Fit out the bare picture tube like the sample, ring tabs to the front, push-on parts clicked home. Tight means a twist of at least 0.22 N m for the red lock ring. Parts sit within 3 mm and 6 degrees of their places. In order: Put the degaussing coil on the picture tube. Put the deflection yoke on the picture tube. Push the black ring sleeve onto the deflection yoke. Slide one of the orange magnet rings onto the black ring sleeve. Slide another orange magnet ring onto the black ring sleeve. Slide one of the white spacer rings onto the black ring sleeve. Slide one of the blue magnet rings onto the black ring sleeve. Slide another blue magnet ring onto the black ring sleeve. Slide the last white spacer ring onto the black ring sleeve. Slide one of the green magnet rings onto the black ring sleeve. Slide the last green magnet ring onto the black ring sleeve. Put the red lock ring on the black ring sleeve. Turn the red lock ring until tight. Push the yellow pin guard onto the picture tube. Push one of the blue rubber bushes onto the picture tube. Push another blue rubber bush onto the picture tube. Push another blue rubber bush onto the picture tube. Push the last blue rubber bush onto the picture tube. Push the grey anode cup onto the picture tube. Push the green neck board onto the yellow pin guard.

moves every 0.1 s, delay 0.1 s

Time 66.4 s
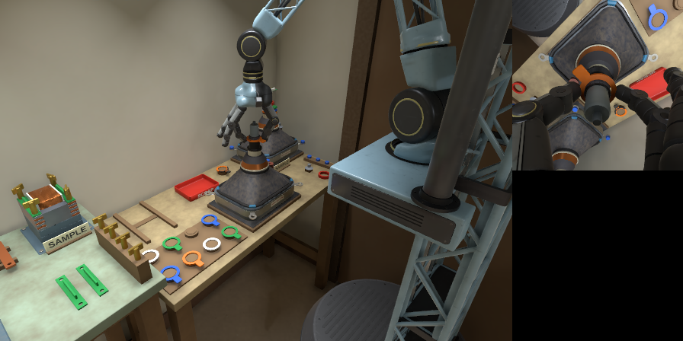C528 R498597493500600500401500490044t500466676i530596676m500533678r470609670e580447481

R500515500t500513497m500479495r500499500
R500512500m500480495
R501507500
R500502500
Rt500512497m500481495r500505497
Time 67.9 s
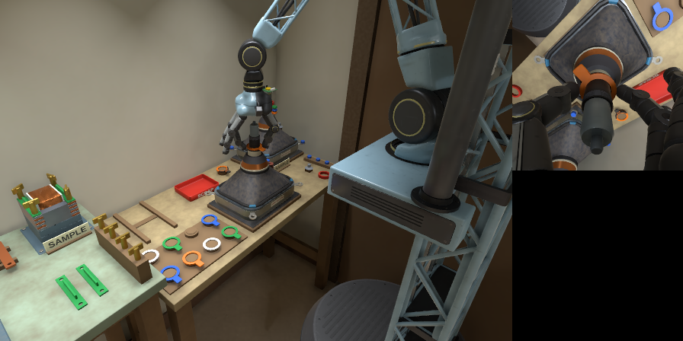C528 R498603493500600500401500490051t500463676i530597675m500537678r470605672e577449485

R501482485500507500500t500494500i500517490r500509493
R500488475500513500500i500513492m500502500r500512490
R494498466500519500500i500509494r500512490
R488506460500523500500i500508494
R483514461499523500500i500505495r500508493
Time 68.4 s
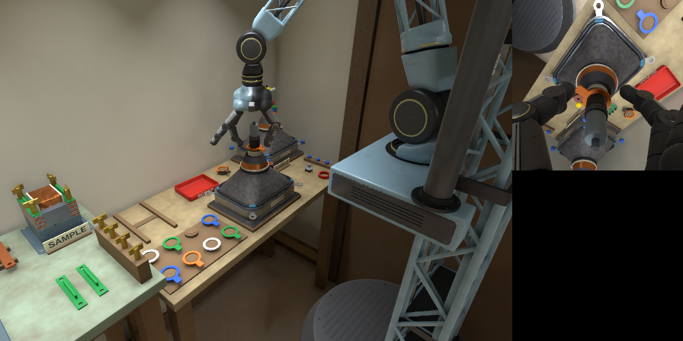C528 R497597481500600501401500513063t500456676i530620661m500542678r470616664e579445475

R481517465499522500500r500507494
R480518468500521500500i500501499
R480519469500520500500i500505496r500504497
R479520469500520501500i500505496r500504496
R479521469500521501500r500502498
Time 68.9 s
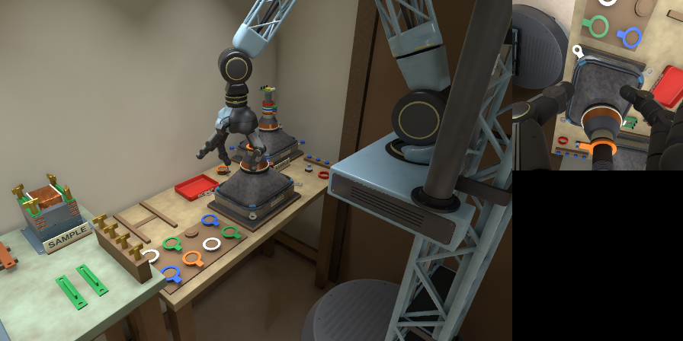C528 R484608460501600500417500555063t500456676i530624658m500542678r470623659e559451472

R478522468500521501500
R477523468500521500500
R477524468500521500500e464517485
R477525467500522501500e465517481
R476526466500523501500e464518476
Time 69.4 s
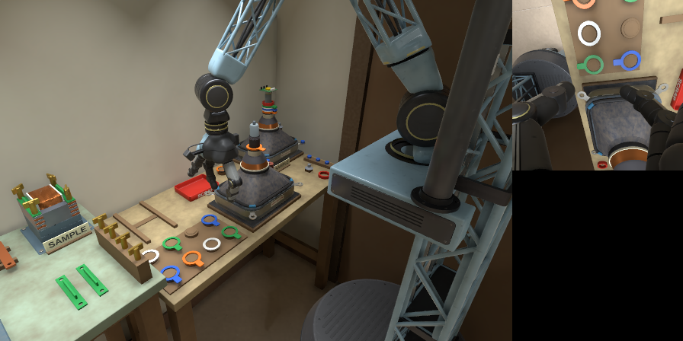C528 R473619445501600500442501581063t500456676i530623658m500542678r470624657e542458466

R475528465500523501500e464520472
R474530465501524501500e465523469
R474530465501524501500e467525466
R476530466500522501500
R479531470500520501500
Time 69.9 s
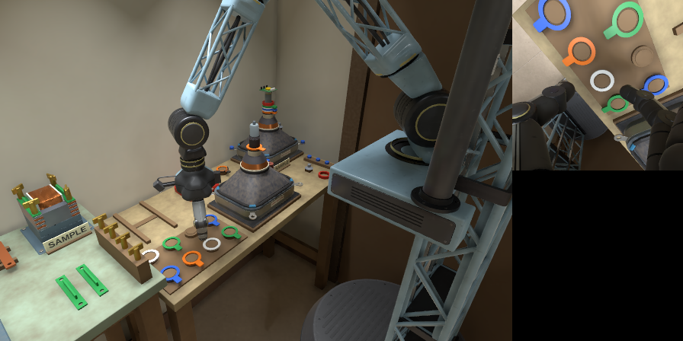C528 R459635426501600500483500599063t500456676i530623658m500542678r470624657e522470451

R486529481500513501500
R493524490500506501500
R498514497
R500504500500501501500
hold
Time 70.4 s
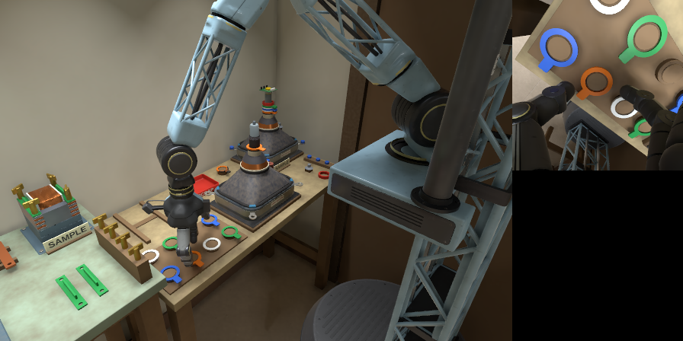C528 R453647419501600500500500600063t500456676i530623658m500542678r470624657e511481440

hold
R500508500
R500515499
R500516499
R500512500
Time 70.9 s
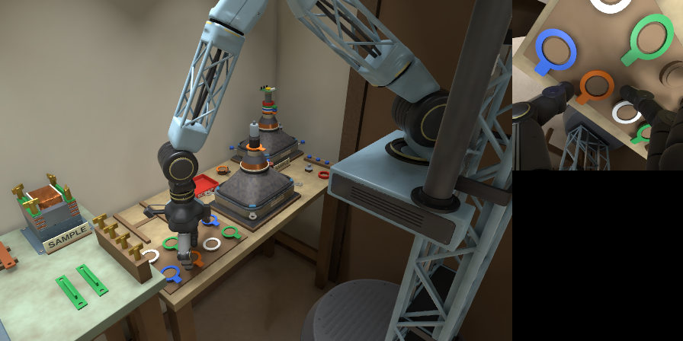C528 R453652418500600500500500600063t500456676i530623658m500542678r470624657e509484439

R501507500
R500503500
hold
hold
Rt500503500m500496500
Rt500507500m500493500
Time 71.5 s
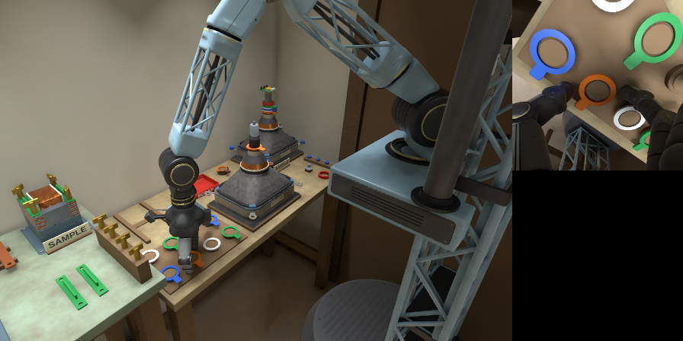C528 R453654418500600500500500600063t500456676i530623658m500542678r470624657e508485438

Rt500510500m500495500
Rt500505500m500495500
Rt500505500m500494500
Rt500501500i500501499m500496499
Rt500505499i500499501m500492498r500496504
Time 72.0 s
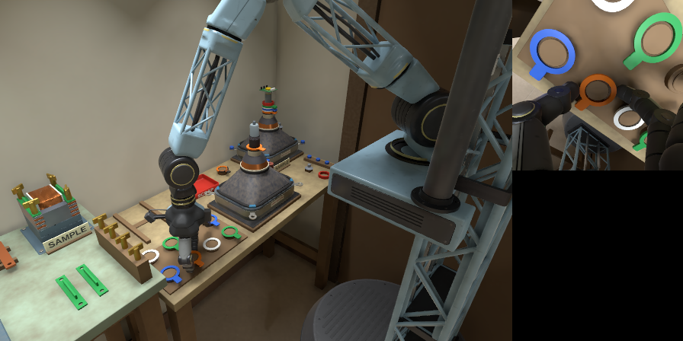C528 R453654418500600500500500600049t500463676i530623658m500535678r470624657e508485438

Rt500506499i500494505m500491498r500493506
R500498500i500491508r500493506
R500496500t500507499i500491507r500492506
R500492501i500492506r500492506
R501486502i500494504m500491498r500492506
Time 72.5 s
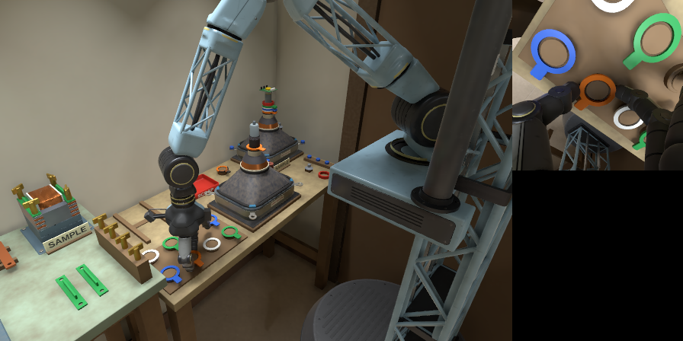C528 R453653418500600500500500600046t500464676i530613667m500534678r470616664e509484439

R503477506i500497502r500492505
R507468514r500492505e519477517
R510462523
R513461530500499500500r500493504
R515461533
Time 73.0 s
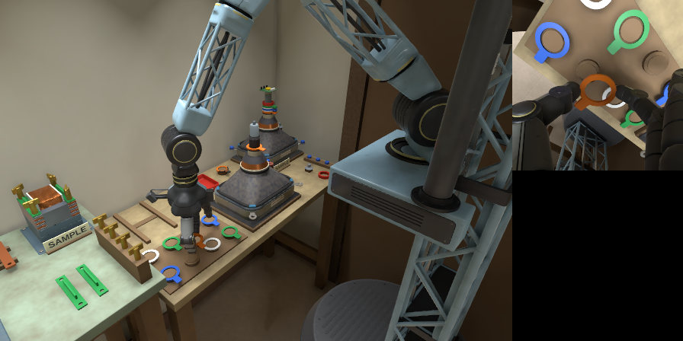C528 R456640424500600500501500600046t500465676i530606672m500534678r470605671e517474445

R516461534
R516461535r500496502
R516462535
R516463536500499499500
R516463536
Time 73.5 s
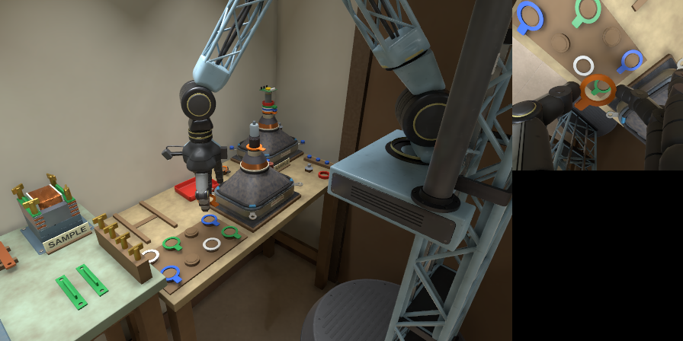C528 R465617444499600500499500600046t500465676i530605672m500534678r470598675e541457457

R517463535
R517463536500500499500r500498500
R518464536
R519464536r500498501
R520465536
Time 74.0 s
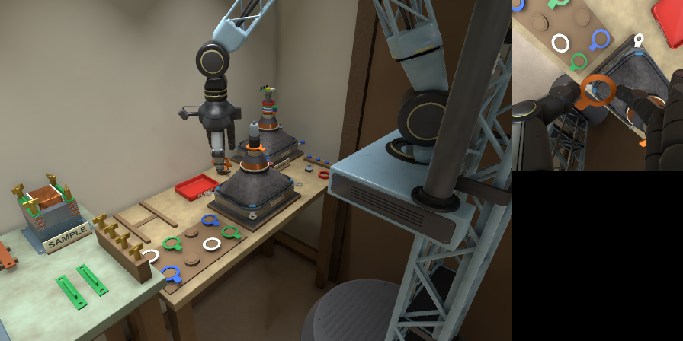C528 R475597464499600500499500600046t500465676i530605672m500534678r470596676e562447460

R521465536
R523467535
R525469535
R528475534500501499500
R529484532
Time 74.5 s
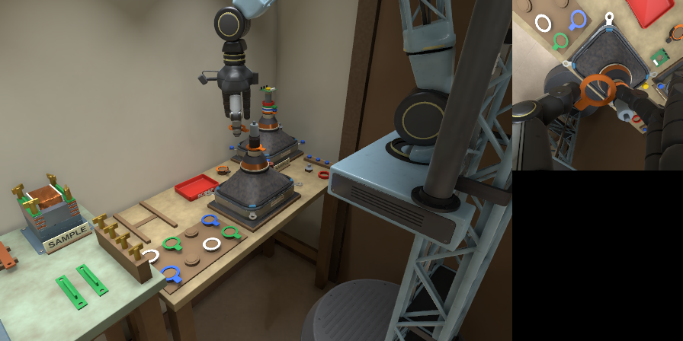C528 R488578483499600500499500600046t500465676i530605672m500534678r470595676e580441456

R525497525
R518511517
R510522510
R504529503
R500530500
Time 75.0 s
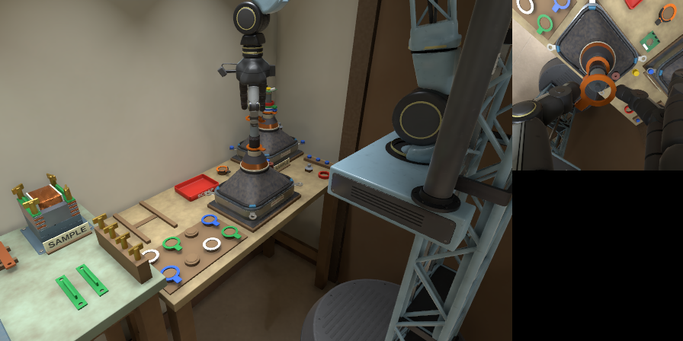C528 R499582493500600500499500600046t500465676i530605672m500534678r470595676e580441458

R500525500
R500516500
R500507500e498502506
hold
hold
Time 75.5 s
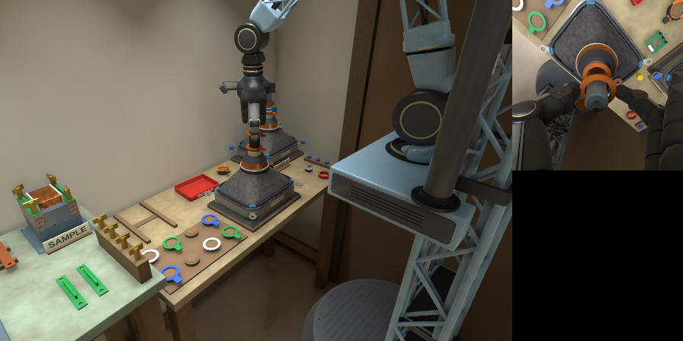C528 R499592493500600500499500600046t500465676i530605672m500534678r470595676e576443463

R500499499
hold
Rt500507498i500503498m500489497r500501499
R500500499t500512497i500504497m500482495r500502499
R499501498t500514496i500503498m500478494r500501499
R500503499t500515496m500477494
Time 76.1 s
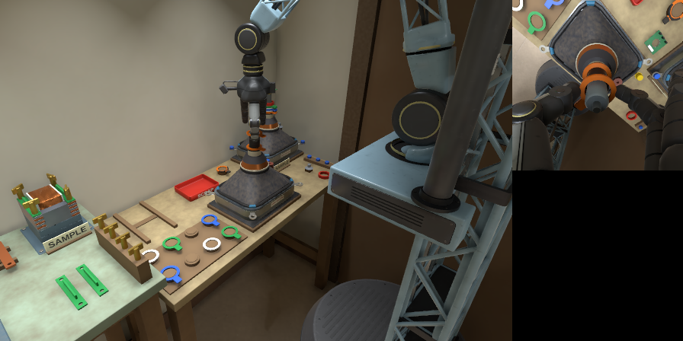C528 R498592493500600500499500600045t500465676i530606672m500533678r470596676e576443462

R500506500r500499500
R500510500m500478494r500499501
R500513500t500514496m500479494
R500514500t500513497i500502499m500480495r500499501
R501514500
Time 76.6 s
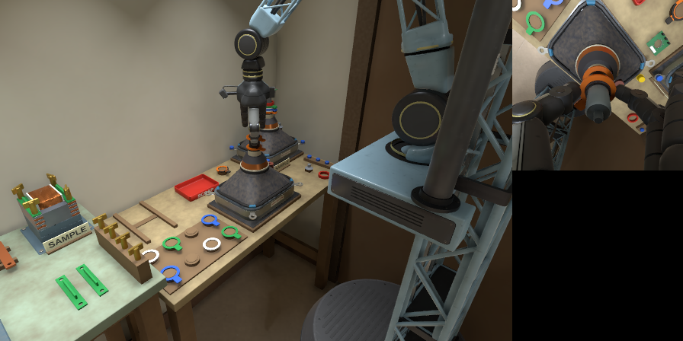C528 R498596492500600500499500600044t500465675i530606672m500533678r470596676e574444464

R500514500t500512497m500481495r500499500
R500512500
R500507500m500482495
Rt500511497m500483495
hold
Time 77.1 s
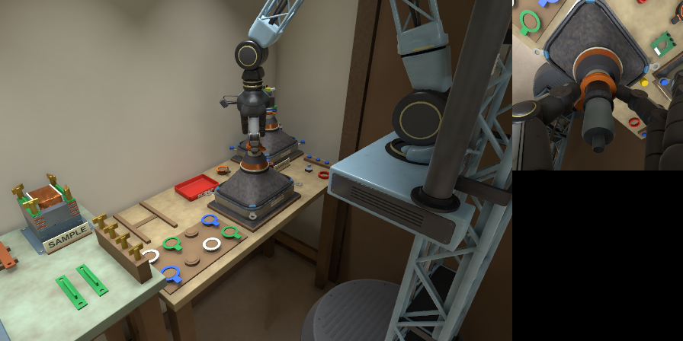C528 R498603492500600500499500600044t500466675i530608670m500533678r470594676e569446467

hold
R500499500t500508498m500486497
Rt500503499m500495499
Rt500499500m500501500
hold
Rt500499500
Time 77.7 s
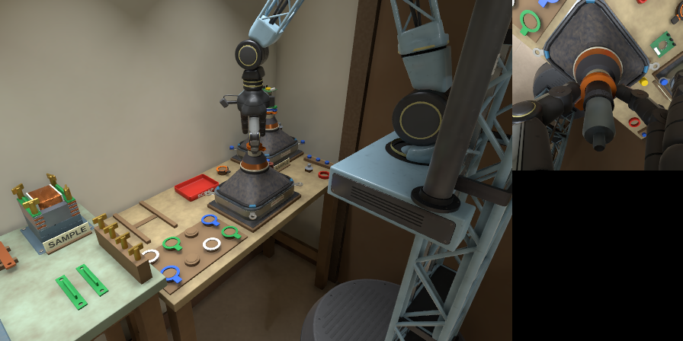C528 R498602492500600500499500600047t500465675i530608670m500535678r470594676e570446467

R500498500t500499500m500501500
R499491500t500497500m500502500
R496484500t500492500i500506496m500507500r500510495
R486487499i500509494r500519490
R475496496500499500500i500512491r500520488
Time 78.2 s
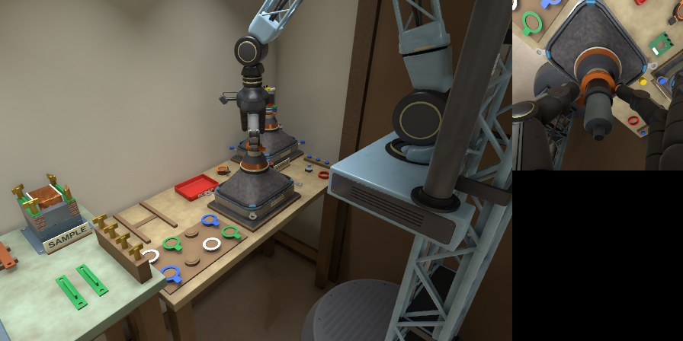C528 R498599492500600500499500600053t500462675i530609670m500538678r470596676e572445465

R467507488i500510492m500502500r500516489
R466514478i500509492r500511491
R469519469i500505495r500510492
R473522463i500504496
R480524459i500503497
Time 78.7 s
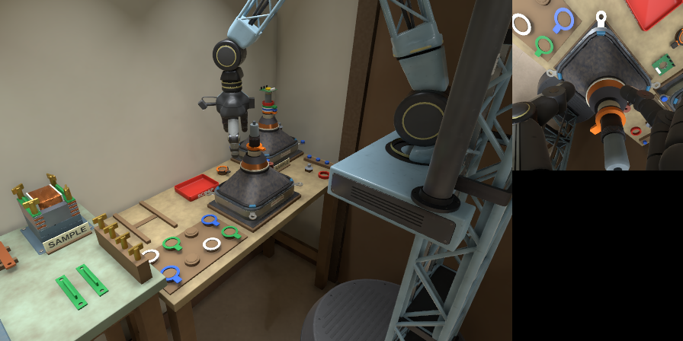C528 R481602484501600500499500600063t500456675i530620661m500542678r470621660e559450467

R484526458i500503497
R487527458500501501500
R488528458i500503497
R489529458500502501500i500503497
R490529459i500503497e471516486
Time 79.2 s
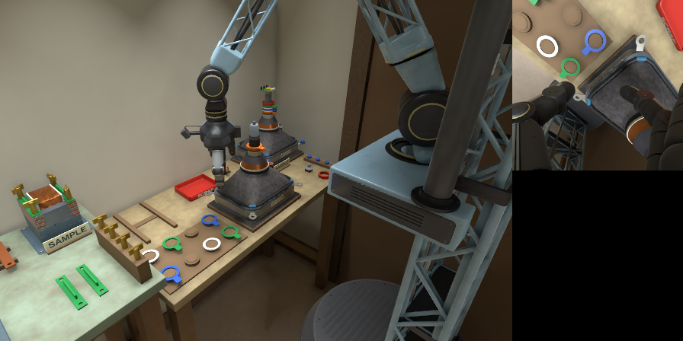C528 R472617461501600501499500600063t500456675i530618663m500542678r470624657e543457461

R492530459499501500500e471517485
R492531460499501500500i500505496e471519480
R493532462500502501500i500506495e472520477
R495532467
R497528477i500505496
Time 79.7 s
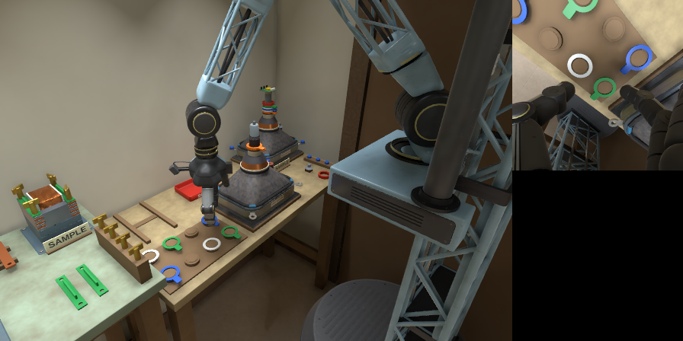C528 R466636437500600500503500600063t500456675i530618662m500542678r470624657e523469449

R498524486i500505496
R500520493500501500500i500505496
R500518498i500503497
R500516499
R500516500
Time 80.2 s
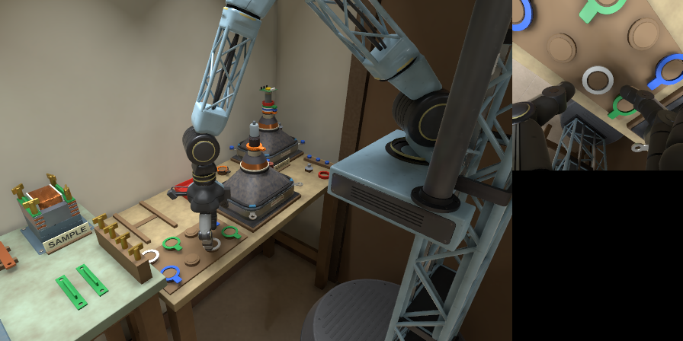C528 R465648432501600500504500600063t500456675i530623658m500542678r470624657e515476444

R500515501
R501513501
R500507500
hold
hold
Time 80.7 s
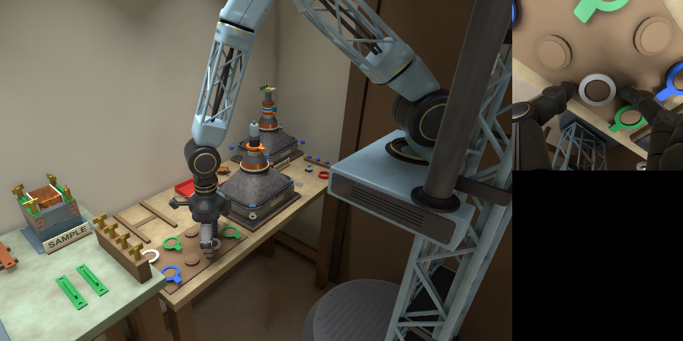C528 R465654432500600500504500600063t500456675i530624657m500542678r470624657e512480444

R501500500
Rt500501501m500498500
Rt500505501m500494500
Rt500508501m500491500
Rt500505500m500495500
Rt500506500m500494500
Rt500502499m500497499
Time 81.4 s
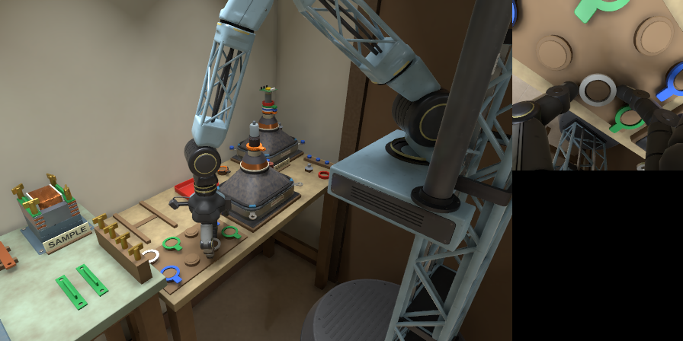C528 R465654432500600500504500600050t500462676i530624657m500535678r470624657e512480443

Rt500505499i500496503m500492498r500496503
Rt500506498i500493506m500490497r500493506
Ri500492506m500491498r500493506
R500498500t500507499i500492506r500492506
R500495500t500506499i500492506r500492506
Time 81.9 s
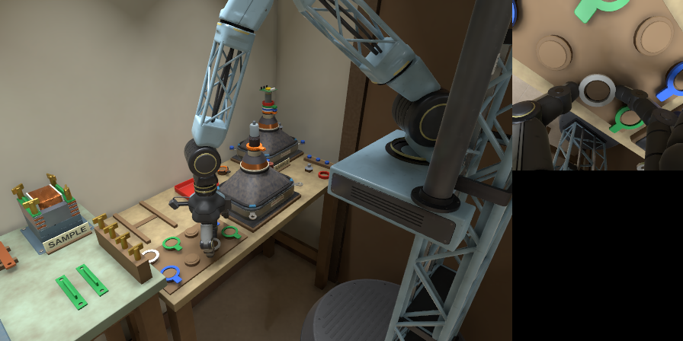C528 R465654432500600500504500600046t500464676i530617663m500533678r470618663e512480443

R500488500i500492505r500492506
R500480501i500492505r500492505
R500468504500499500500i500492505r500492505
R501459508i500492505r500493504
R501453514500499500500i500492505r500492504e533471519
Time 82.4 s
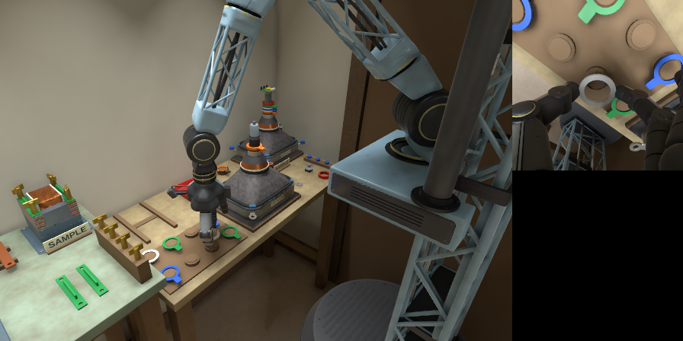C528 R465643433500600500503500600046t500464676i530606670m500533678r470606671e518474445

R503451520499498500500i500491504
R506452526499498500500i500493503r500494503
R508454529500498499500i500495502r500494503
R510457532500498499500
R512460535
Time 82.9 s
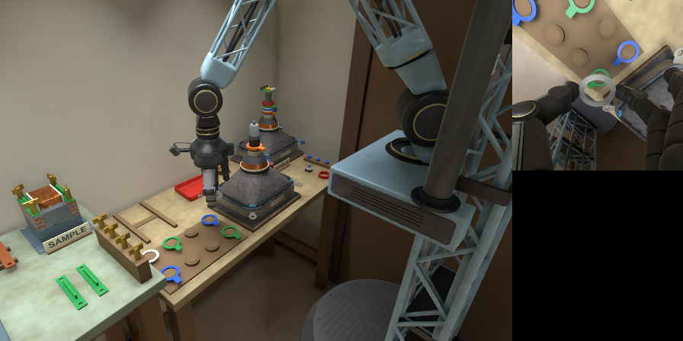C528 R469615447500600500499500600046t500464676i530595676m500533678r470596676e542456456

R514461536500499499500
R514461536500498499500
R515462536
R516462536500499500500
R518463536
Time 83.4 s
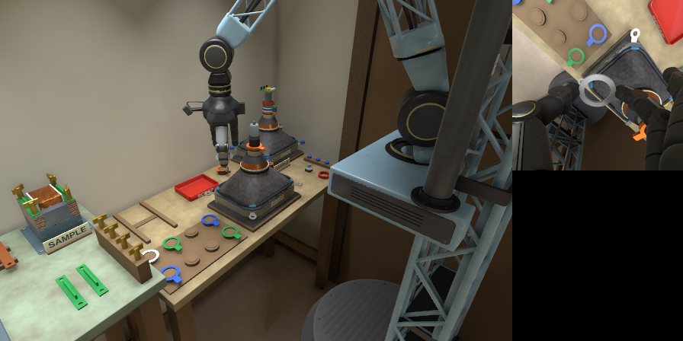C528 R477596465500600500497500600046t500464676i530595676m500533678r470595677e559448459

R520464536
R523466536500499499500
R526469535
R528477533
R528487530
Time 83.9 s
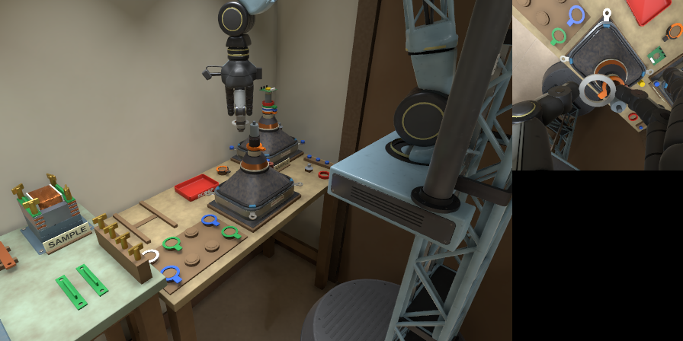C528 R491577486499600500496500600046t500464676i530595676m500533678r470595677e581441455

R522503523
R514516514500501499500
R506526506
R502531502
R500528500501500500500
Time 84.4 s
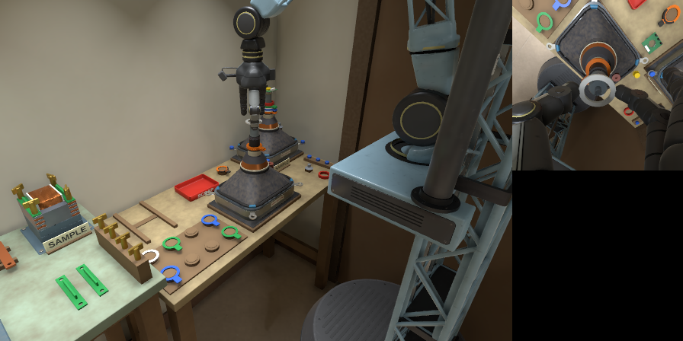C528 R498586492500600499497501600046t500464676i530595676m500533678r470595677e579442459

R500522500
R501512499
hold
hold
hold
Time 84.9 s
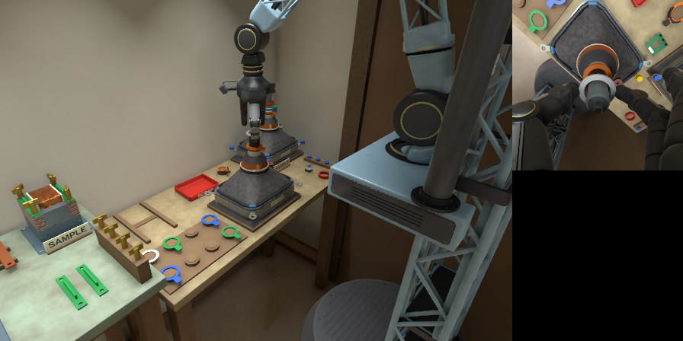C528 R498592492500600500497500600046t500464676i530595676m500533678r470595677e576443461

R500501501t500507499i500501500m500489498r500502499
R500502501t500512497i500503499m500481495r500503498
R501504501t500516496i500502499m500477493r500502499
R501507500i500499500m500477493
R500512500t500516496m500477493r500499501
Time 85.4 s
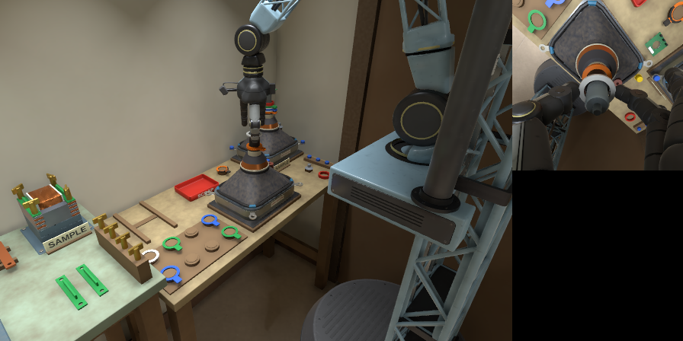C528 R499594493500600500497500600044t500465676i530596675m500532678r470597675e575443462

R500517500t500515496r500498501
R500519500m500478493
R500517500
R500509500t500514496m500479494r500499500
hold
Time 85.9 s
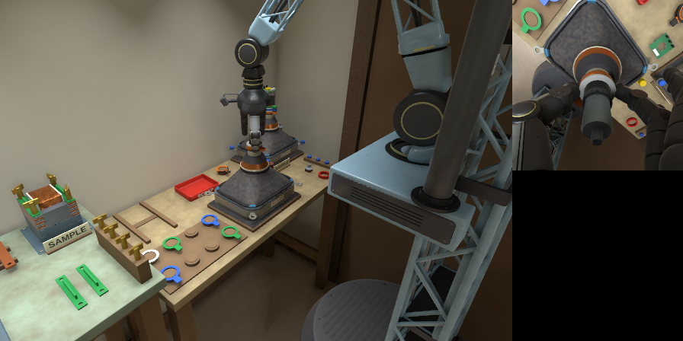C528 R498602493500600500497500600044t500465676i530595676m500532678r470595676e570445465

R501500500t500513497
Rt500514497
Ri500499501
hold
Rt500507499m500489498
R500500500t500500499i500500499m500499500
R500499500t500499500m500501500
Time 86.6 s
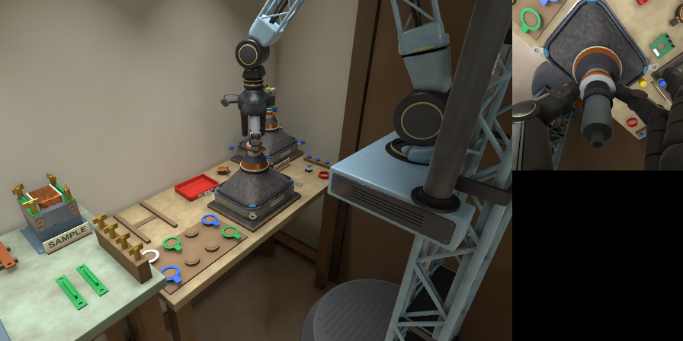C528 R499602493500600500497500600045t500465676i530594676m500533678r470594676e569445465

Ri500501499
Rt500499500m500500499
Rt500499500m500501500
R499495500500499500500t500495500i500502499m500505500r500502499
R498486500t500491500i500513494m500508500r500515492
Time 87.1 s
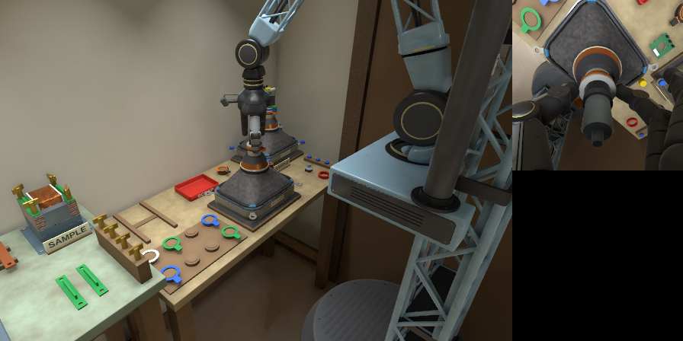C528 R499601493500600500497500600049t500463676i530595675m500535678r470594676e570445465

R491485499500493500500t500493500i500522488r500520489
R481493496500483500500t500496500i500520488m500504500r500520488
R472507490500475499500i500516489r500517488
R469520483500470498500i500510492r500511491e469514518
R470528478501467497500r500507494e463518518
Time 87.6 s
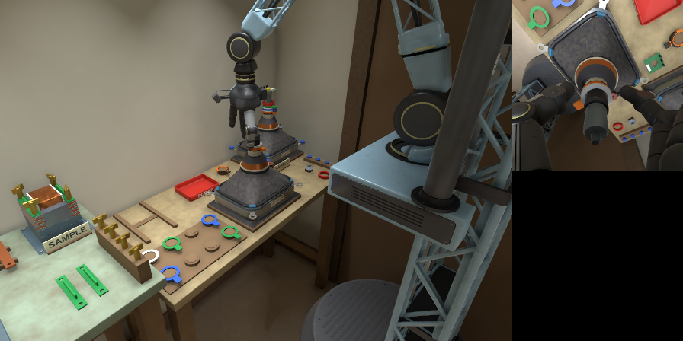C528 R491598491501600500474500597063t500456676i530618663m500542678r470617663e567446466

R472531476502466497500i500503497r500504497
R473533473502466498500
R474534472502466499500i500504496
R475536472502466499500
R475536471503467499500
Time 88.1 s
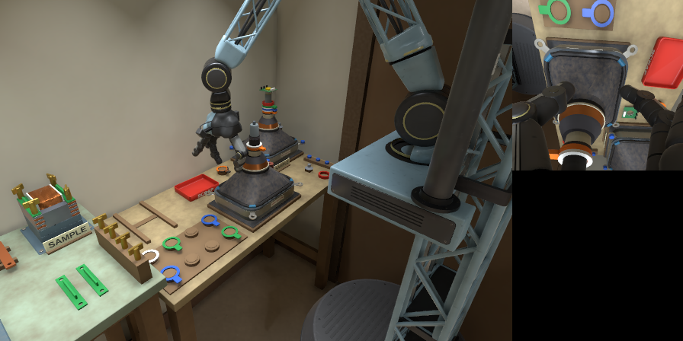C528 R474617476505600506418501557063t500456676i530622660m500542678r470625657e542460473

R475538472503467500500
R477540474503466500500
R482539479502470500500i500505496
R487536485501477501500
R493530492500485502500i500503497e480519500
